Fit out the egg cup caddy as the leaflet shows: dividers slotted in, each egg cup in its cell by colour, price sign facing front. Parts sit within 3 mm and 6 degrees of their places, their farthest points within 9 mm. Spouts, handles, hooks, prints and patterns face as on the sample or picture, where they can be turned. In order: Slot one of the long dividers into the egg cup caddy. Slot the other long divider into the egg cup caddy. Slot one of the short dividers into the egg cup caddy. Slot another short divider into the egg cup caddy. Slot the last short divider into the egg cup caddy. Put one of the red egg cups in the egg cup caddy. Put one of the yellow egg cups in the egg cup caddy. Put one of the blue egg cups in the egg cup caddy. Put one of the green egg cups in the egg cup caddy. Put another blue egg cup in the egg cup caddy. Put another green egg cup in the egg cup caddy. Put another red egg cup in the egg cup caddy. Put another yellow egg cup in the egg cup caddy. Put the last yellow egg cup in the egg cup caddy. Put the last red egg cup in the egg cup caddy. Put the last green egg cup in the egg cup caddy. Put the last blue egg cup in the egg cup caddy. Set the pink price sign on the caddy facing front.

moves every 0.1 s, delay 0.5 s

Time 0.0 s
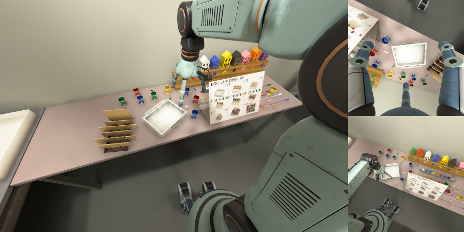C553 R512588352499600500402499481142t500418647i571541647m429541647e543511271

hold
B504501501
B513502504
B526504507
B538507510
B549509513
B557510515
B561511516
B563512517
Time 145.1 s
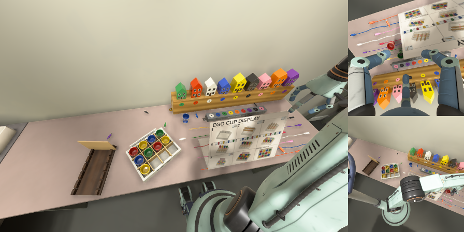C553 R639599338499600500416499555076t500454647i540523646m460523647e574517279

R527548510
R510552512
R495550512
R484543510
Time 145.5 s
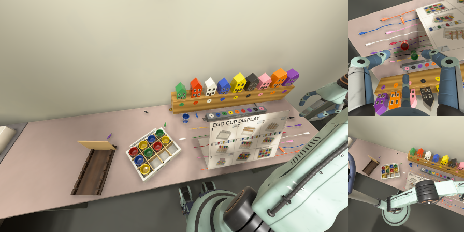C553 R661610340499600500416499555076t500454647i540523646m460523647e591528287

R480535509
R481527507
R484521505
R489515503
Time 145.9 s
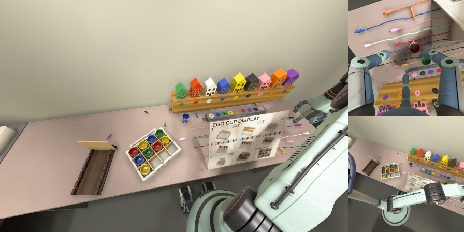C553 R669628344499600500416499555076t500454647i540523646m460523647e602541294

R493510502
R497505501
R499502500
hold
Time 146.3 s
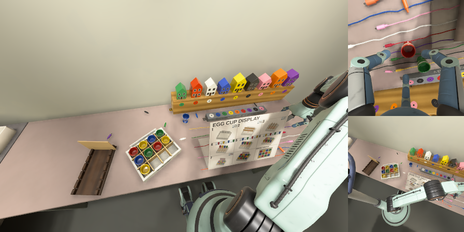C553 R662643348500600500416500555076t500454647i540523646m460523647e601543298

hold
R503508497t500505500i496498500m505498500
R506516494
R505519495t500505500i496498500m505498500
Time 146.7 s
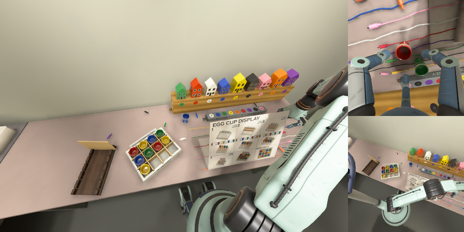C553 R659648349500600500416500555076t500454647i540523646m460523647e600544299

R502517499t500505500i496498500m505497500
R500512501t500505500i496498500m505497500
R500508500t500505500i496498500m505497500
R500504500t500505500i496498500m505497500
Rt500505500i496497500m505497500
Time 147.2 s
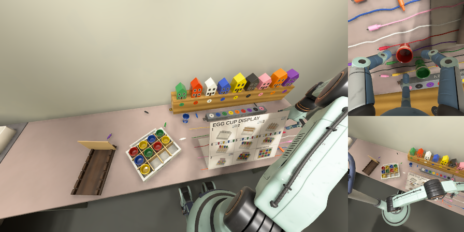C553 R659650348500600500416500555073t500456647i539522646m461522647e601545299

Rt500505500i496497500m505497500
Rt500505500i496497500m505497500
Rt500505500i496498500m505497500
Rt500505500i496498500m505497500
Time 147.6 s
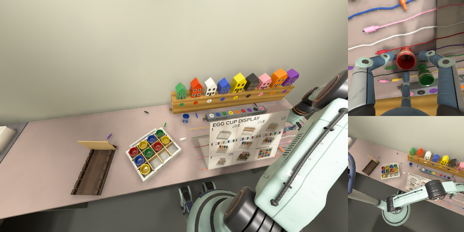C553 R660657347500600500416500555060t500463647i534519647m468519647e603548300

Rt500501500i496498500m501499500
Ri499499500
Rt500507497i493496497m509494496
Rt500513495i486492494m517490492
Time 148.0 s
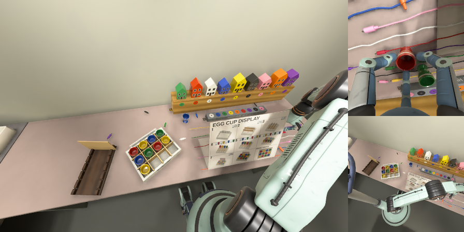C553 R660658347500600500416500555048t500469647i529516647m474516647e603548300

R500499500t500518493i481489491m522487489
R500494500i482490492m520488490
R500488500t500516494
R499477505m519487490
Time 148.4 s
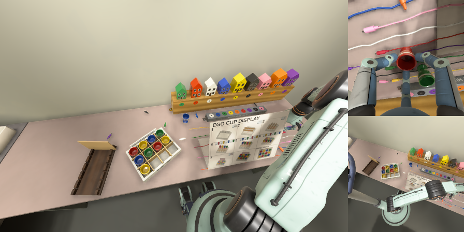C553 R660658347500600500416500555043t500471647i526515647m475515647e603548300

R498468511
R496459517500501500500
R494452521
R491449522500502500500
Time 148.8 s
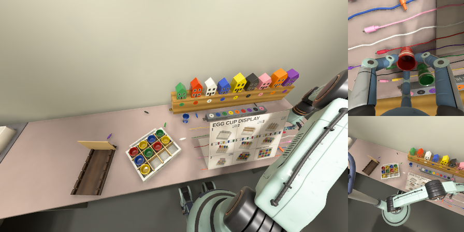C553 R660656347500600500416500555040t500473646i525514646m477515646e602548300

R488449521500503500500
R485449517500504500500
R482448514500505500500
R477450508500505501500
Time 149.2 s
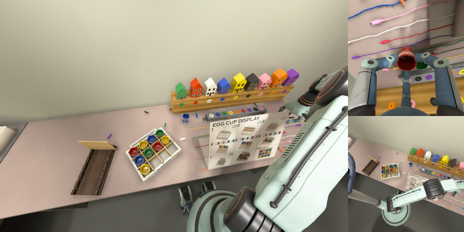C553 R659641353500600500417500556040t500473646i525514646m477514646e599544299

R472452502500505501500
R468456493500504500500i482490492m519486490
R463461485500504500500
R461468478500505501500
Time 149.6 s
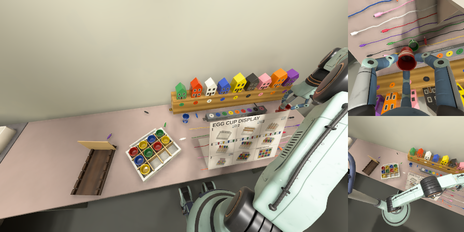C553 R653618361501600500420500560040t500473646i525514646m477514646e594539299

R458473473499505501500
R456479470499505500500
R455485469500505500500
R454489469500505501500
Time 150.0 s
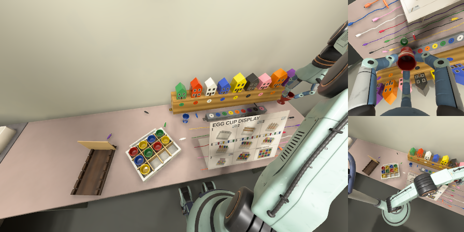C553 R642600361501600501424500564040t500473646i525514646m477514646e585531295

R453493468499504501500
R453497469499504501500
R452501470499505501500
R451504471499505501500
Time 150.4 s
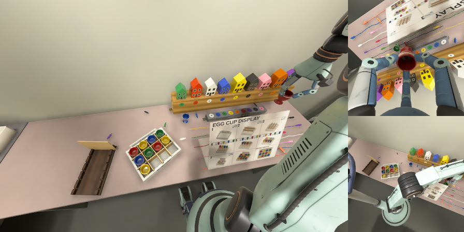C553 R625588350501600500428500570040t500473646i525514646m477514646e570517282

R451506473500505500500
R451509474500505500500
R451511476499504501500m518486491
R451513478499504501500
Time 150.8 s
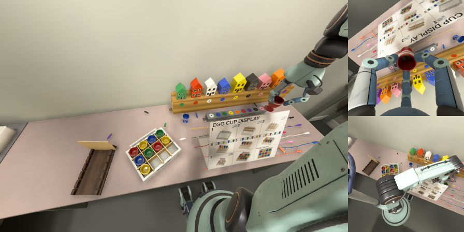C553 R602585335500600501434500575040t500473646i525514646m477514646e555509265

R450515479500505501500
R449516480500505501500
R449518482500505501500
R450519484500505501500
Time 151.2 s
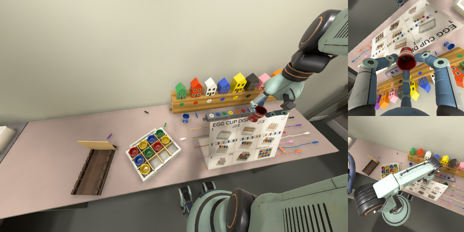C553 R581588324501600501440500580040t500473646i525514646m477514646e544507248

R450520485500504501500
R450521486500504501500
R449522487500505501500
R449523488500505501500
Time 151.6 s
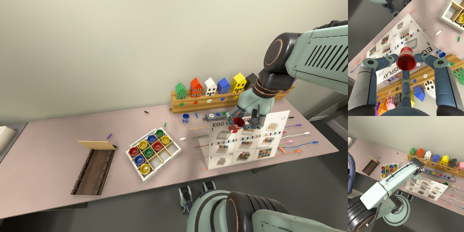C553 R562593315501600500445500584040t500473646i525514646m477514646e544507233

R450524488500505502500
R449525489500505502500
R449525489500504501500
R449525490500504501500
